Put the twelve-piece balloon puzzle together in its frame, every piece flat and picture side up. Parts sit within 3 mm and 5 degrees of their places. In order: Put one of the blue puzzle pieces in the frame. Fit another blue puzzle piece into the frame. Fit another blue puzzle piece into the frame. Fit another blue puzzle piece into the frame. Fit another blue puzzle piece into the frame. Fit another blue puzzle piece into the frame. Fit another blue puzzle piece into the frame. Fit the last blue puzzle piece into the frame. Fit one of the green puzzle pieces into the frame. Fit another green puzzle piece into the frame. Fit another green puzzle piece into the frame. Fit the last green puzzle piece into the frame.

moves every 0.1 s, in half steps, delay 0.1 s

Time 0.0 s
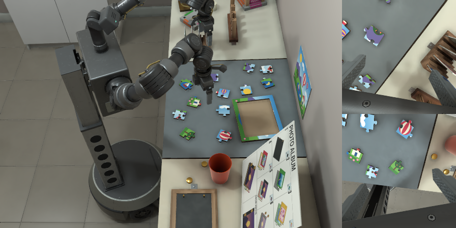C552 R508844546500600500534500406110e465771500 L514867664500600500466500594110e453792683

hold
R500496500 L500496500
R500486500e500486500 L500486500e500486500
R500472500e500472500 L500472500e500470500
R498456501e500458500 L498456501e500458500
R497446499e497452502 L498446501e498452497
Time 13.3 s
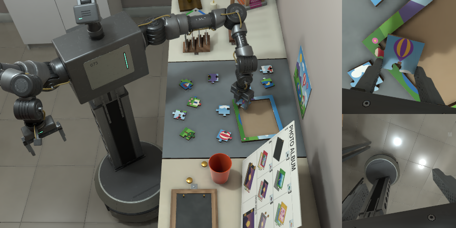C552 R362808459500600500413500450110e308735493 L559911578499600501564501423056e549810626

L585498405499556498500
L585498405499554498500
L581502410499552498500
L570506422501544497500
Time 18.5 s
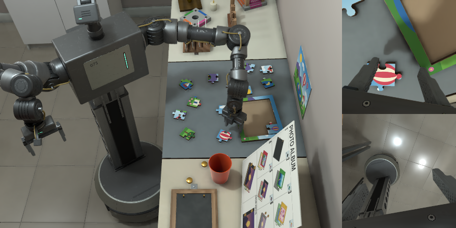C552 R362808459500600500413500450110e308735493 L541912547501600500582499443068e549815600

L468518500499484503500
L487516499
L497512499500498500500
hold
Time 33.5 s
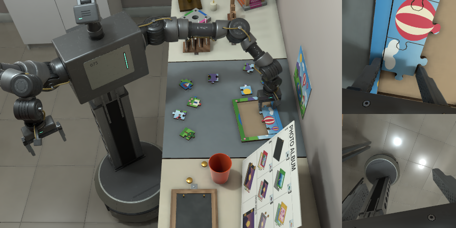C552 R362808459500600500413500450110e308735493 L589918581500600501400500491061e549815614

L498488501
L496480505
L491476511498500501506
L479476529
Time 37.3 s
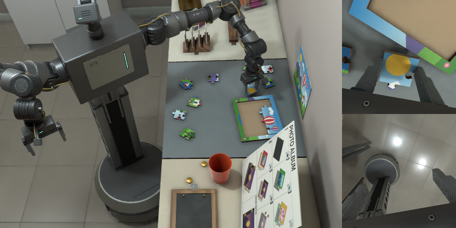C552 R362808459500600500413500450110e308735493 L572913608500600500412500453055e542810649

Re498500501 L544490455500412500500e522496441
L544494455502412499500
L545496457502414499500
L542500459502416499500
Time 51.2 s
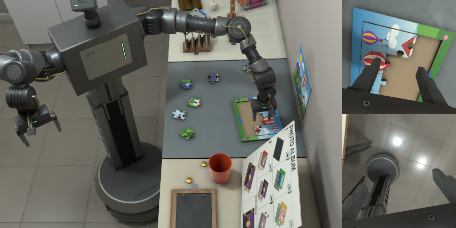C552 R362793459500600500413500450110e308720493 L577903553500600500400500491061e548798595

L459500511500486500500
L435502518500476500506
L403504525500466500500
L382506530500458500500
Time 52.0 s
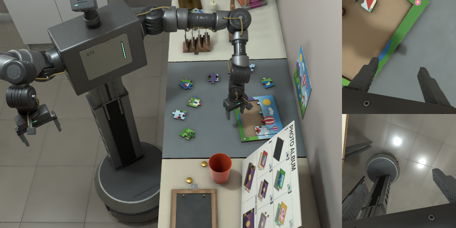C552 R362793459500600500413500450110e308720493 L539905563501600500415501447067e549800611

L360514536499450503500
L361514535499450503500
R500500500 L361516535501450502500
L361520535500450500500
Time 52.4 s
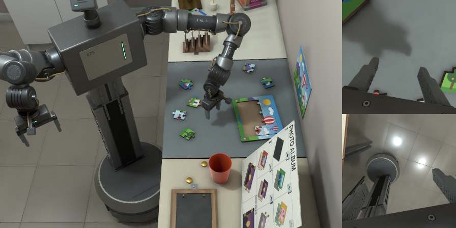C552 R362793459500600500413500450110e308720493 L512907570500600500437500422067e549805606

L363524534500450500500e483558415
L372526532501452502500
L390528527501458502500
L414528520500468500500
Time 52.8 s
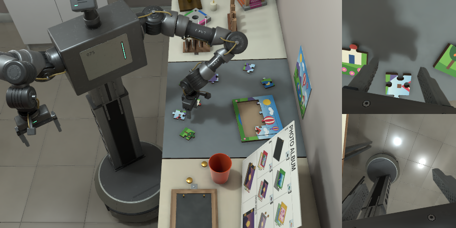C552 R362793459500600500413500450110e308720493 L490912575500600500462500408067e545814593

L447520515500478500500
L471512508
L491508504500494500500
L497508502
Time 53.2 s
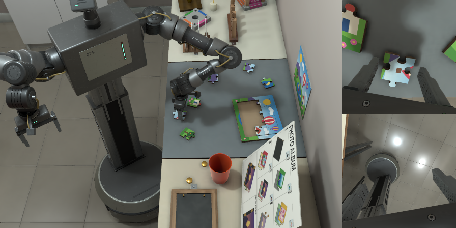C552 R361793459500600500413500450110e308720493 L480915578500600500474500403067e539824582

hold
L500502500
hold
hold
hold
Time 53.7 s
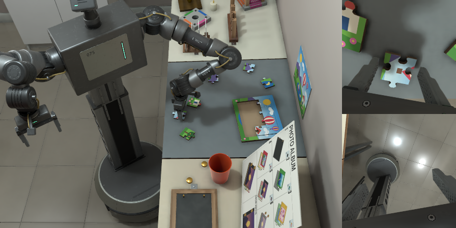C552 R362793459500600500413500450110e308720493 L480916578500600500475500403067e538825582

L502506499
L502512499501502502500
L502516499
L500516500
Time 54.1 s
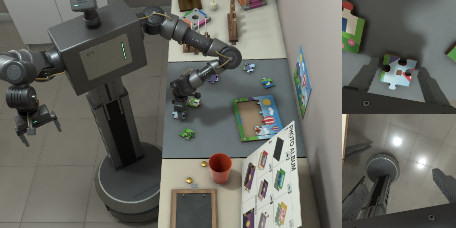C552 R362793459500600500413500450110e308720493 L480918578500600501474500403067e538825583

L500512500
L500506500500500500484
hold
L500500500
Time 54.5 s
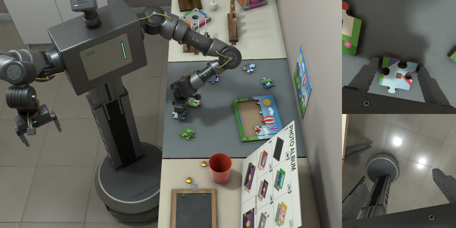C552 R362793459500600500413500450110e308720493 L480920578499600501474501404062e538827584

hold
hold
L500500500499500498493
hold
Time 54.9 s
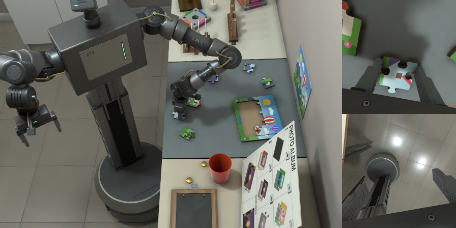C552 R362793459500600500413500450110e308720493 L480920578499600501474501403055e538827585

L500494500
L500488500
L504482499500496500500
L516482499500490500500
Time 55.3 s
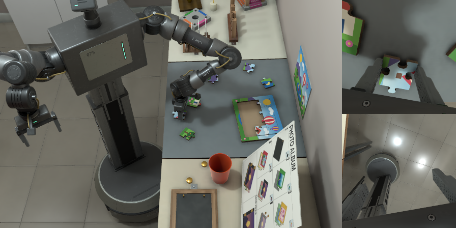C552 R362793459500600500413500450110e308720493 L480918577500600500474500403055e538826584

L538482496501478502500
L565482492500464500500
L596482488500446500500e542436593
L616484486498434501500e535432604
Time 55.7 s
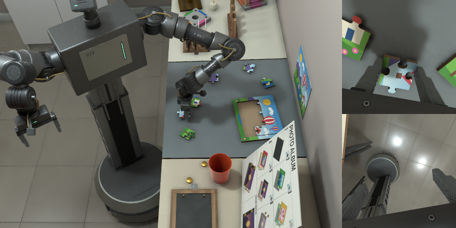C552 R361793459500600500413500450110e308720493 L489915576500600501491501400055e543820590

L631486483498426501500
L634486483500424500500
L636488482500422500500
L635490480499422498500
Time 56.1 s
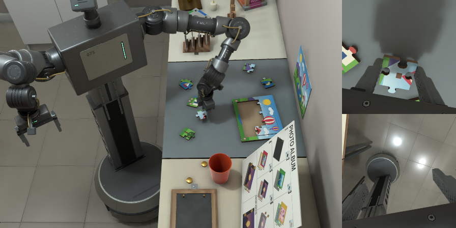C552 R362793459500600500413500450110e308720493 L514912573499600500540500408055e548808609

L633494481499422498500
L635494480499422498500
L636498482502422499500e502488499
L636500482502422499500e502494482
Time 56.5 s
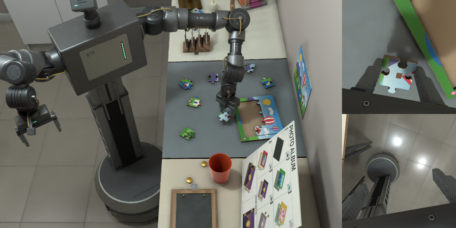C552 R362793459500600500413500450110e308720493 L540911569499600499581500441055e549804618

L633502481500424500500e501500473
L627504483499428498500
L609506486499438498500
L587508489501450497500
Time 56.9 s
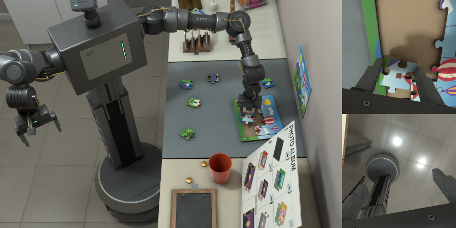C552 R362793459500600500413500450110e308720493 L566911566499600499599501488055e549804613

L556512493502468499500
L531514496502482499500
L511514498
L503512501499498498500
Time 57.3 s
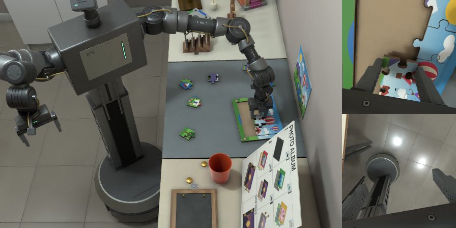C552 R362793459500600500413500450110e308720493 L576914564500600500600500509055e548807606

L500508500
L498506501
hold
hold
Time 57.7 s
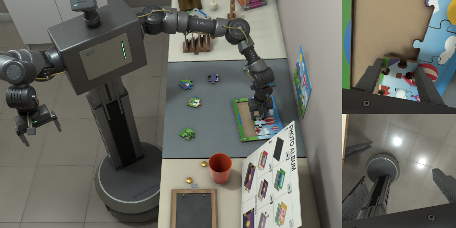C552 R362793459500600500413500450110e308720493 L576915564500600499600500509055e548808606

hold
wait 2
L501500502501500502500
L501502502
L500504500
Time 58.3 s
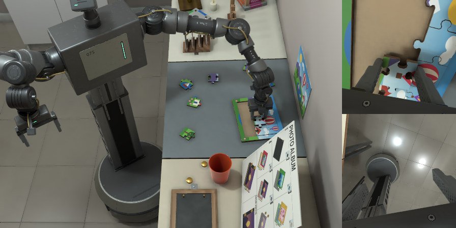C552 R362793459500600500413500450110e308720493 L576915565500600499600500509055e548809605

L500506500
L500508500
L500508500
L501506502
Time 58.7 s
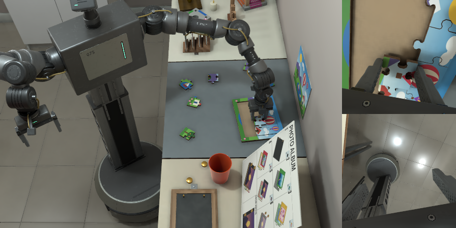C552 R362793459500600500413500450110e308720493 L576917564499600500600501509055e548809604

L501504502
hold
hold
hold
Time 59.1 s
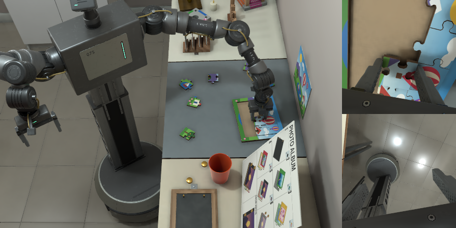C552 R362793459500600500413500450110e308720493 L576918565500600500600501509055e547810604

L500500500500500500510
L500500500500500500506
hold
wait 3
L500494500
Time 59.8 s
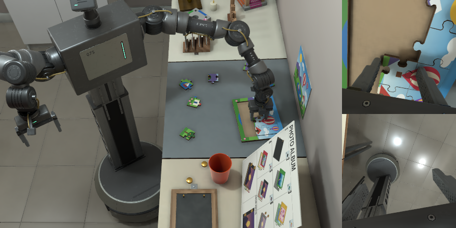C552 R362793459500600500413500450110e308720493 L576918565499600500600501509061e547810604

L500488500
L499484506500504500500
L499484516500508500506
L500486539500522500500
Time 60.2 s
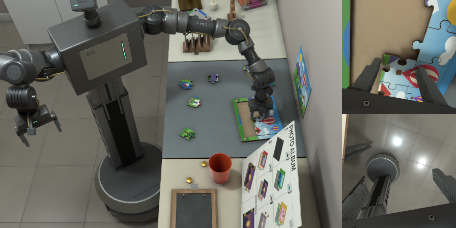C552 R362793459500600500413500450110e308720493 L576915566500600500600500506061e548808606

L503486561500538500500
L505488591500556500500
L504490611500570500500
L505492628500578500500
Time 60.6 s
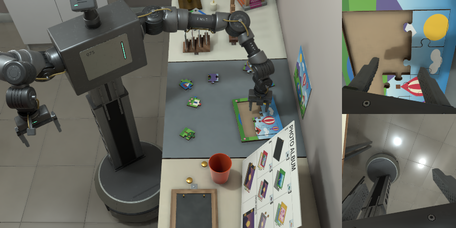C552 R362793459500600500413500450110e308720493 L577913581500600500596500473067e548804620

L506492629500580500500
L506494629500582500500
L503496629500582500500
L503498629500582500500
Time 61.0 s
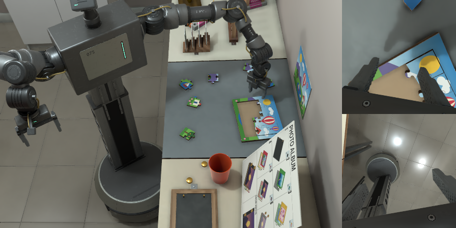C552 R362793459500600500413500450110e308720493 L578912603500600500573500431067e547800634

L505500630500582500500
L506502632500582500500
L506504632500582500500
L505506628500582500500
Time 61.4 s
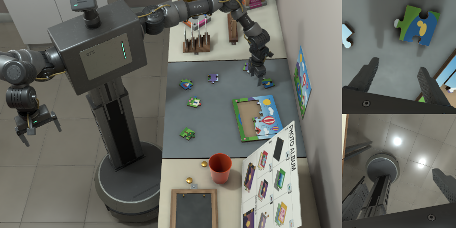C552 R362793459500600500413500450110e308720493 L579912629500600500526500404067e542797648

L505508620500578500500
L504508604500568500500
L503510583499554498500
L503512554499534498500
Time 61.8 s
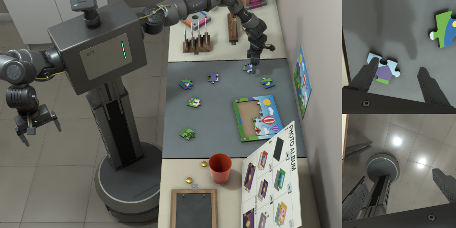C552 R362793459500600500413500450110e308720493 L580914651499600500477500403067e538796656

L502512530502518499500
L500512510502508499500
L499508503
L500506500500500500500
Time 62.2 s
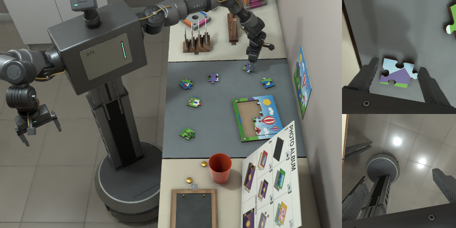C552 R362793459500600500413500450110e308720493 L580916657500600500465500406067e538797656

hold
hold
hold
L500504500
L497510499
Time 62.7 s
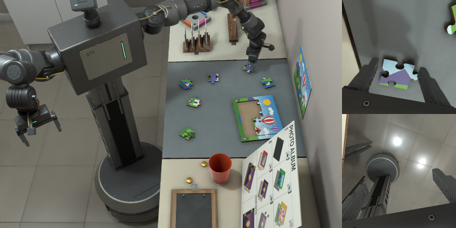C552 R362793459500600500413500450110e308720493 L580917657500600500466500406067e539797655

L497516499
L498516501
L500510500
L500506500500500500484
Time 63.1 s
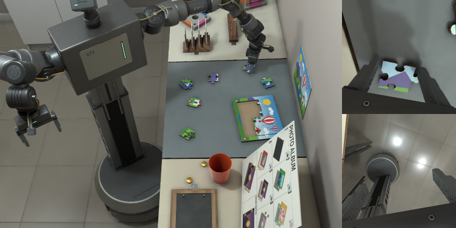C552 R362793459500600500413500450110e308720493 L580919657500600500466500406067e539799654

hold
hold
hold
L500498500
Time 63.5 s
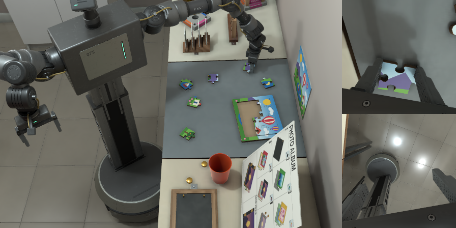C552 R362793459500600500413500450110e308720493 L580920657500600500466500406056e540799653

L500492500
L499486498500500500493
L498482494500500500504
L500480486500498500500
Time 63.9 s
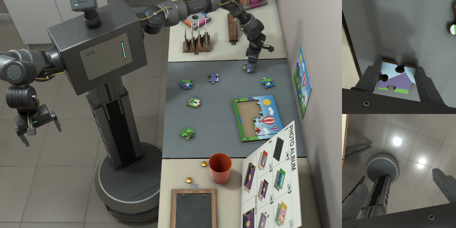C552 R362793459500600500413500450110e308720493 L580918656500600500466500406055e539798655

L501480463500494500500
L500480437500490500500
L501482407500486500500
L502482387500482500500
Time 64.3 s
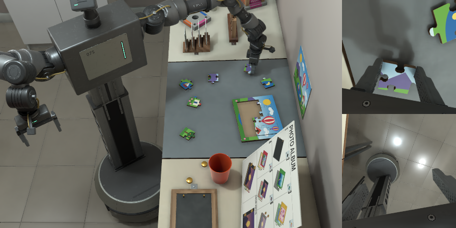C552 R362793459500600500413500450110e308720493 L580914648500600500470500405055e539797655

L500486374500480500500
L500486366500478500500
L500490366499478503500
L501492368499480503500e522526434
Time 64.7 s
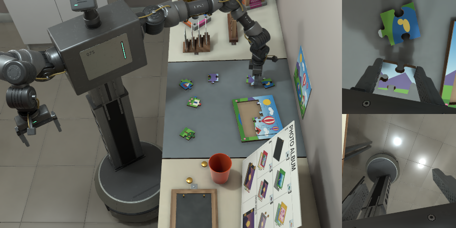C552 R362793459500600500413500450110e308720493 L580911624500600500484500401055e542798649

L501496368500480500500e522524426
L500498369500480500500e521526420
L503498370500480500500
L500502376500480500500
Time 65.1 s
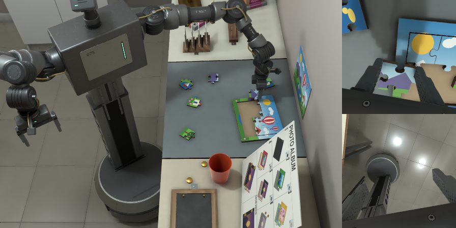C552 R362793459500600500413500450110e308720493 L580911598500600500497500400055e546802635

L500506391500482500500
L500510415500486500500
L501514446499492498500
L500516471499496498500
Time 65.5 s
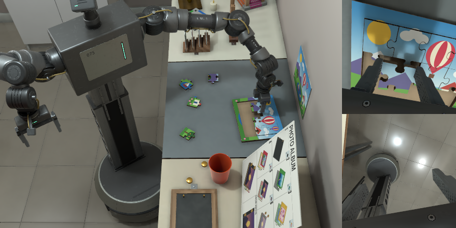C552 R362793459500600500413500450110e308720493 L580912578499600500508500400055e548807618

L499514491
L501512497
L501508502500500500500
L500506500
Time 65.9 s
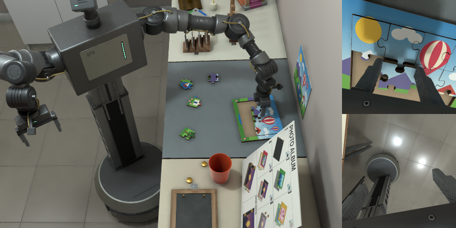C552 R362793459500600500413500450110e308720493 L580915576500600499510499400055e548809614

hold
hold
hold
hold
hold
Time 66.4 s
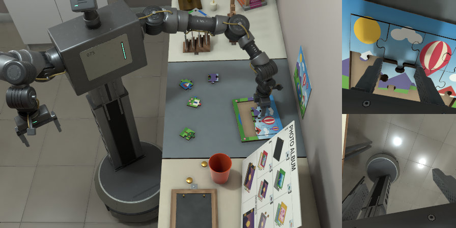C552 R362793459500600500413500450110e308720493 L580915576500600500510500400055e548810614

hold
L501502502
L501504502503500501500
hold
L500506500
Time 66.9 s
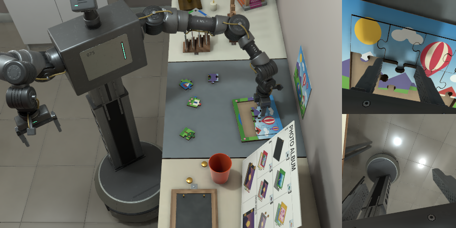C552 R362793459500600500413500450110e308720493 L581916576500600500510500400055e548810613

L500506500
L497508499
L499506498
L499506498
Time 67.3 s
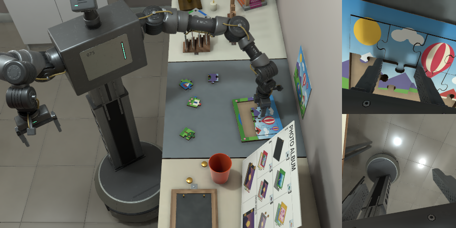C552 R362793459500600500413500450110e308720493 L581917576500600501510501400055e548811613

hold
hold
hold
L500500500500500500510
L500500500500500500506
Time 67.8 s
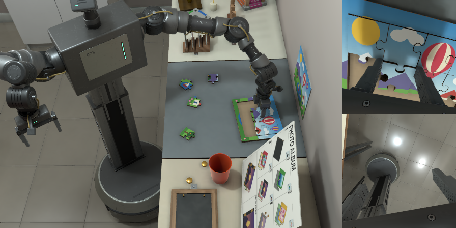C552 R362793459500600500413500450110e308720493 L580918576500600501510501400055e548811612

hold
hold
hold
hold
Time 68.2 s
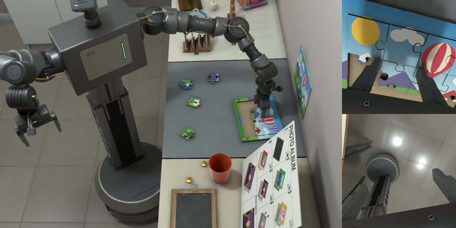C552 R362793459500600500413500450110e308720493 L580918576500600501510501400061e548811612

L500494500
L499488503
L496482505
L489482512500502500506
L474484530
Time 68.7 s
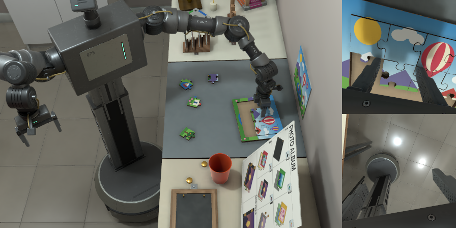C552 R362793459500600500413500450110e308720493 L580915576500600501510501400061e548809615

L459486553500504500500
L440488578498506501500
L426488594498506501500
L416490604498506501500
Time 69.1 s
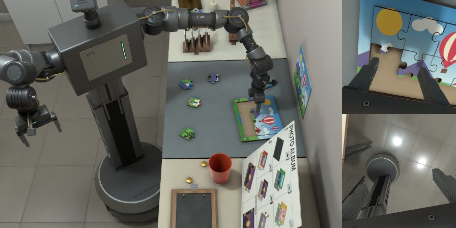C552 R362793459500600500413500450110e308720493 L571913588500600501506501400067e547805632

L413492606500506500500
L413496606500508500500
L413498606500508500500
L413502606498508501500
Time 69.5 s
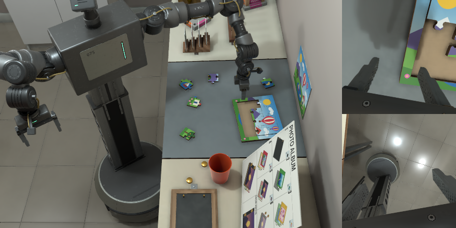C552 R362793459500600500413500450110e308720493 L557912606500600501503501400067e542799647

L411504607498508501500
Re499500498 L414506605498508501500e462462565
L417506601500506500500e465466555
L430508585500506500500e472476541
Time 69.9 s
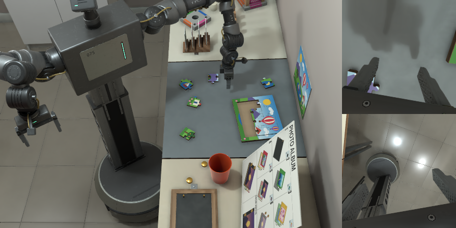C552 R362793459500600500413500450110e308720493 L538912629500600500496500400067e534790664

L444510570
L465514544
L481516525499502503500
L494514509
